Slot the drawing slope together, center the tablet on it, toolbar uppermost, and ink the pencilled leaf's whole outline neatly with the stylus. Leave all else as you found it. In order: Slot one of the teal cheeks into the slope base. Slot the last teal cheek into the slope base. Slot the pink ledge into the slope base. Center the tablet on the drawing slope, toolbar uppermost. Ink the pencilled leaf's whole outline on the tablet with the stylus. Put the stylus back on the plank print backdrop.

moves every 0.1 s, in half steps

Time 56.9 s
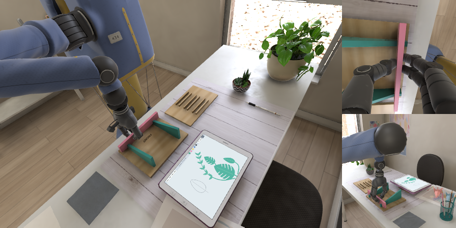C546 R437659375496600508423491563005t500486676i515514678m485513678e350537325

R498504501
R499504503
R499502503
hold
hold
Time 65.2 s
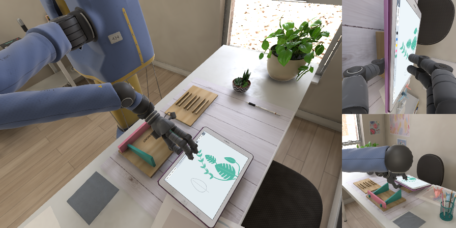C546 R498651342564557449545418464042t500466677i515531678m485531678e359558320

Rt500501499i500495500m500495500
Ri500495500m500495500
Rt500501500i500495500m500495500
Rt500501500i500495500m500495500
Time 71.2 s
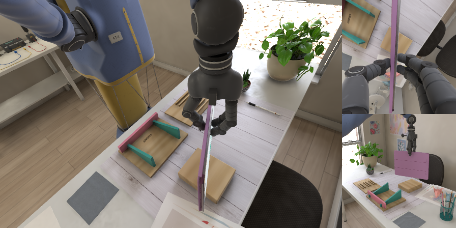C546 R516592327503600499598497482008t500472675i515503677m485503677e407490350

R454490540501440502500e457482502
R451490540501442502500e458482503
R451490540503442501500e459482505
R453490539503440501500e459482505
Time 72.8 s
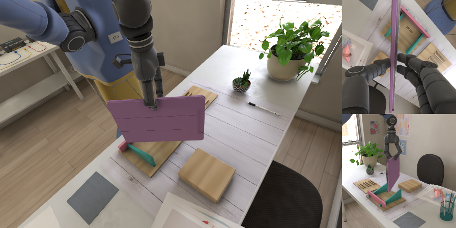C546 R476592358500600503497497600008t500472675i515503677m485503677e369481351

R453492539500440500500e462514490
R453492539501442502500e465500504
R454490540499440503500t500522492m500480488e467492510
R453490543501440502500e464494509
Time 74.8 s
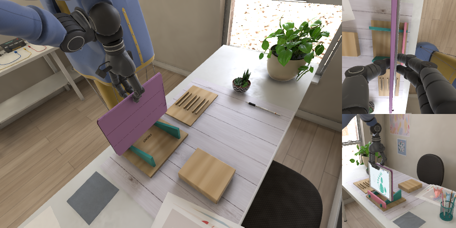C546 R451602377496600502422495563008t500472676i515502677m485502676e352489347

R530508476510500513500
R545516465515500519500
R552518458518500524500e606500492
R554514457520500527500e624496498
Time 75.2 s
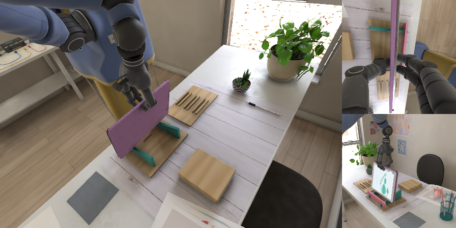C546 R460607369480597515425475561007t500472676i515502677m485502676e369489345

R552516461519500526500e626502502
R547524466516500521500e617512502
R544536468513500515500e607522501
R538548469509500511500e593530497
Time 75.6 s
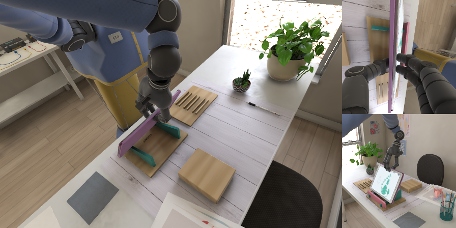C546 R470613361466590527430457557008t500471676i515502676m485501676e394491346

R534552471506500510500e586534497
R533550474506500510500t500524491m500483491e587538499
R530538480507500508500e579528505
R519524489506500506500e564512514
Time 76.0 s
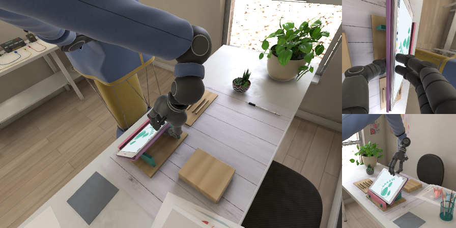C546 R476624356459585533434447553008t500469677i515500675m485500675e412498346

R509510495502500503500t500527489i500484491m500485492e543502515
hold
hold
hold
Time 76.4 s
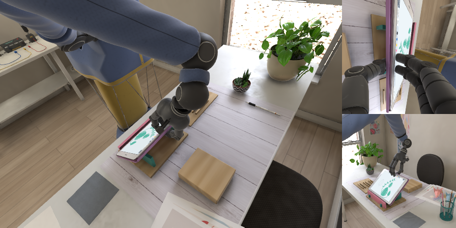C546 R477625355457584534435446553008t500469677i515500675m485500675e417497348

hold
R501494502496500498500
R501496502t500524491i500487493m500488494
R506502499500500500500t500519493i500491495m500492496
R510512494505500504500t500516495i500493497m500494498
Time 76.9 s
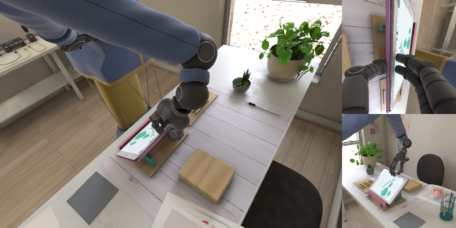C546 R477625355457584534435446553008t500469677i515500675m485500675e418498348

R516526491506500506500t500513496i500495498m500496499
R517540490504500507500t500512496i500496498m500497499
R513546490503500505500t500511497i500497499m500498500
R510548494502500503500t500511497i500498500m500499501
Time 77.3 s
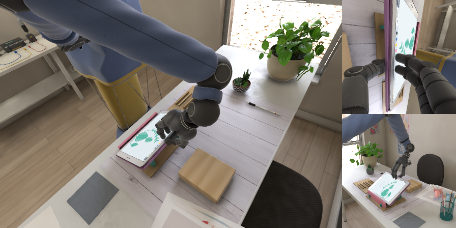C546 R480634353452579538438439550011t500466678i515500674m485500675e430505349

R509542495502500503500t500511497i500499501m500500501
R509536495502500503500i500498500e550548499
R506524499502500503500t500512496e539546496
R503514501501500502500t500512496i500498499e525534495
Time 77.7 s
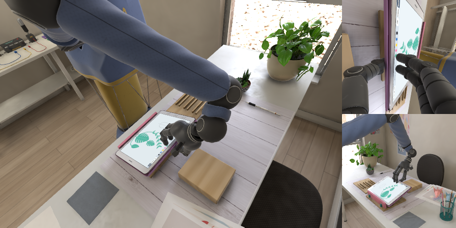C546 R482642351448575541442434547015t500464678i515502676m485503676e440514350

Re511522496
R498502504
Rt500510497i500496499
hold
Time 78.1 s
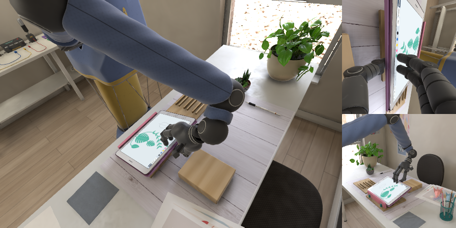C546 R482642351448575542442433547015t500466677i515504676m485504677e441515350

R499502503500498500500t500507498i500497499m500497499
Rt500502500i500499500m500499500
R501500502t500499500i500501500m500501500
R500500500496500498500t500497500i500502500m500502500
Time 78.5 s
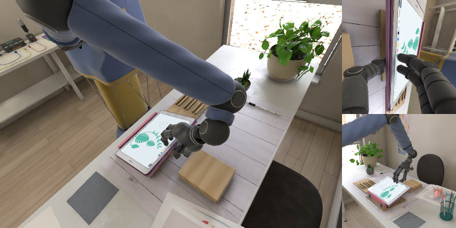C546 R483642351447574542442433546017t500466678i515505677m485505677e442515351

R500498500t500496500i500503500m500503500
R503496498496500493500t500495500i500503500m500503500
R509492495492500491500t500492500i500518500m500518500
R515484489486500483500t500496499i500526499m500522499
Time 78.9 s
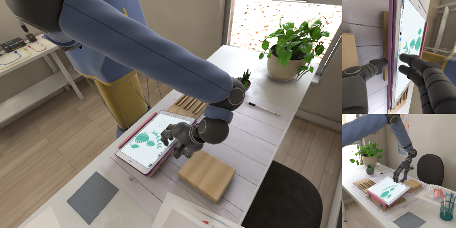C546 R484642349450577539440436548030t500460677i515513677m485513677e438514349

R522476490480500477500t500501499i500521500m500520500
R519460496476500470500t500505500i500509501m500510501
R513450506475500468500t500507500i500501501m500503501
R510446513479500471500t500507500e402462482
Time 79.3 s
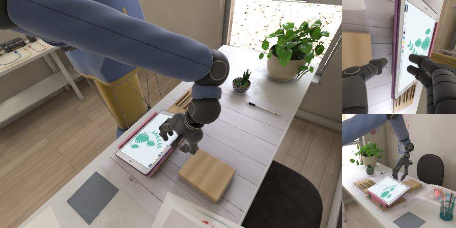C546 R488636348466591526429458557046t500462677i515532678m485531678e419507343

R509454516482500476500t500506499e425470490
R507464512487500482500t500503500e446480494
R502478508491502489500
R501488506
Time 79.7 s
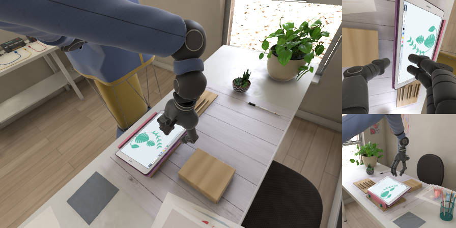C546 R490629350479596516425474561040t500468677i515531678m485531678e406501342

R500494504499500498500
hold
hold
Rt500497501i500503501m500503501
Rt500483505i500517505m500517505
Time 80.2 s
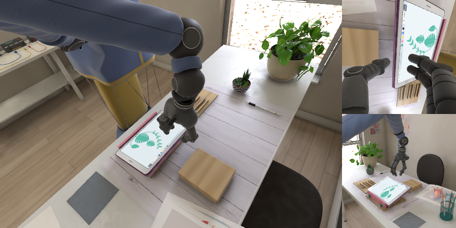C546 R490628350480597516425474561042t500467677i515531678m485531678e405501342

Rt500467506i500538505m500538505
Rt500453501i500545501m500545501
Rt500457495i500541495m500541495
Rt500475494
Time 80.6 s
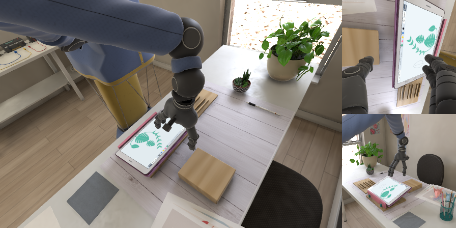C546 R490628350480597516425474561137t500419681i515578682m485579682e405501342

Rt500488495m500512496
Rt500496498
hold
R510498510t500508500i500492500m500492500
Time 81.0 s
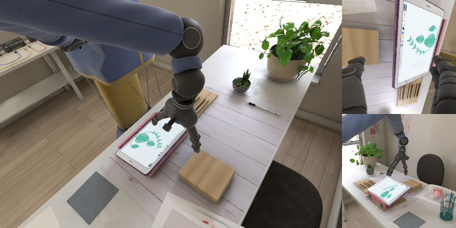C546 R490628350480597516425474561152t500408676i515590678m485590678e405501342

R529500523500502500500t500513500i500488500m500488500
R553506541500506500500t500512500i500489500m500489500
R578512559497514499500t500509499i500490499m500489499
R592518572493528500500t500507500i500489500m500489500e575530510
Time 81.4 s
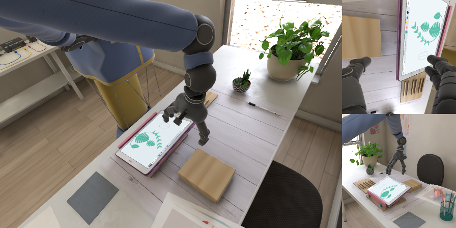C546 R500630357481597516428475565130t500422677i515575678m485576678e415504343

R593522573490546499500t500506500i500489500m500489500e567538505
R592524572489558497500t500506500i500488500m500488500e560548500
R596528574489562497500t500507500i500489500m500488500e564552503
R600532578489562497500t500508500i500489500m500488500e576554512
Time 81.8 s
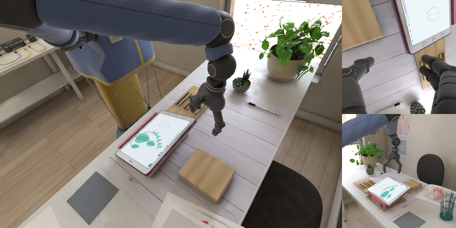C546 R521636372487598515458481589107t500431677i515561678m485561678e430512345

R603532579489558497500t500508500i500488500m500488500e580552519
R604532581489556497500t500509500i500488499m500488498e587552526
R604532581489556497500t500509500i500488494m500488493e589552534
R604534581489556497500t500509500i500488488m500488487e591552542
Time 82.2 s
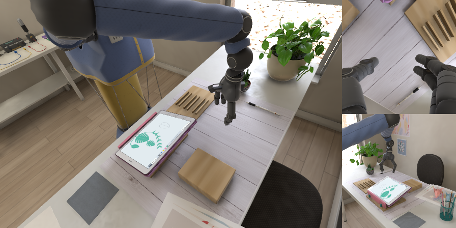C546 R540642387492599512493488599085t500440677i515548677m485547677e449522352

R603534579489556497500t500509500i500488484m500488485e593552550
R606532580489556497500t500509498i500489488m500489489e598550562
R603534579489554497500t500511491i500490494m500490495e594552568
R599534577489552497500t500512485i500491498m500491498e591552574
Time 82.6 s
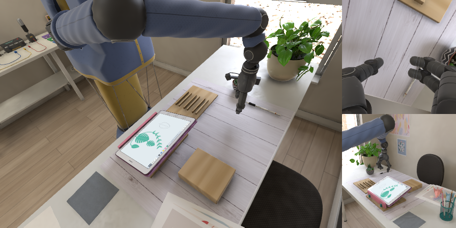C546 R565651405497600506537496593054t500454674i515531661m485530661e470532366

R595534572489550497500t500512485i500494500m500494500e587552579
R579532561491540496500t500511491i500495500m500495500e574548573
R558534545494526497500t500508496i500495500m500495500e553540557
R536534526496512498500t500506499
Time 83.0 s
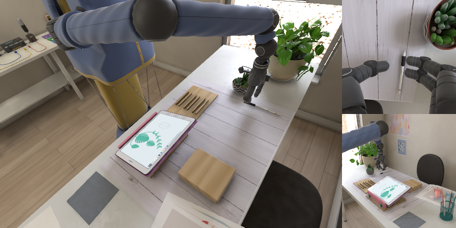C546 R582659418499600500562500578031t500469659i515523660m485523660e485541381

R519532512t500505500
R506524506t500507500
Rt500503499i500499499m500499499
R501498502t500506497i500495498m500495498
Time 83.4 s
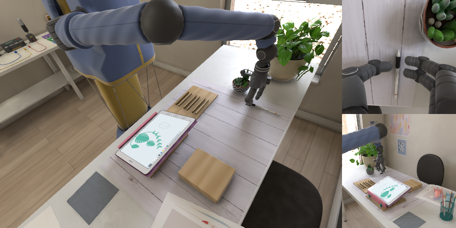C546 R585664420499600500563501577022t500475659i515521660m485520660e488545384

R501496502t500501500i500499500m500499500
Rt500504499i500497499m500497499
Rt500500501i500502501m500503501
Rt500500501
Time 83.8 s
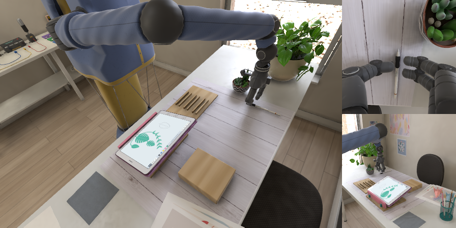C546 R585664420500600500563500577017t500478658i515519659m485519659e488545384

R498498501
hold
R500496500
hold
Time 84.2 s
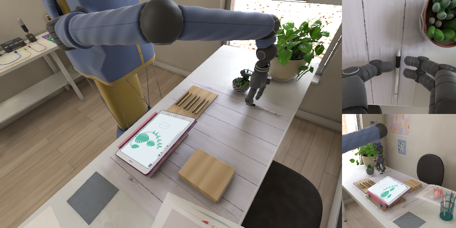C546 R585664419500600500563500577020t500478658i515520660m485521660e488545383

hold
R498500501
R498502501
R500506500
R502508499
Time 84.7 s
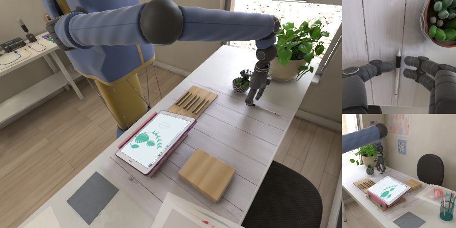C546 R585665419500600500563500577020t500478658i515520660m485521660e488545383

R502508499
R500506500
R499508498
R499508498500502500500
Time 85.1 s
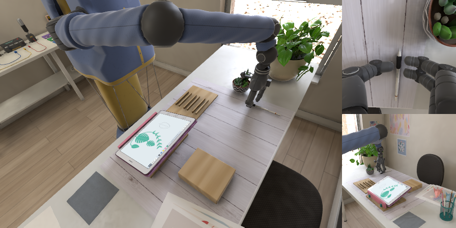C546 R585666419500600500563500577020t500478658i515520660m485521660e488547383

R500508500
R500508500
R499508503
R499506503
